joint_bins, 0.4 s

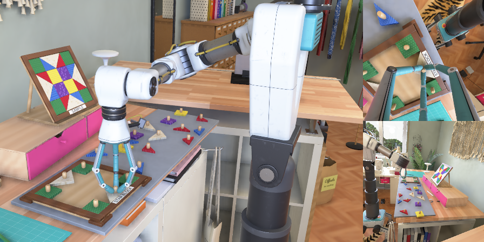R joints 67 18 -92 120 66 -94 -20, 402 57 36, 0 0 -100, -53 85 0, 7, tips 0 -9 198, 8 4 198, -10 5 198. Torso joints 500. Base. Camera -98 801 572, 37 -86 -36, -91 -41 4

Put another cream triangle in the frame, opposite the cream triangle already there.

128 128 128 128 128 128 128 16 128 115 132 147 138 136 109 138 136 128 128 128 128
